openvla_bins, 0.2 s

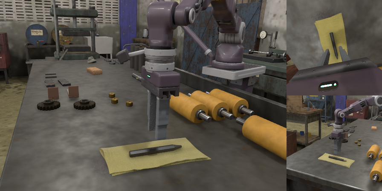R 32 80 556, -2 96 28, -32 -28 91, 38. Camera 301, 2 -96 -29

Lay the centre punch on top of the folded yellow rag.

139 101 123 128 128 128 111
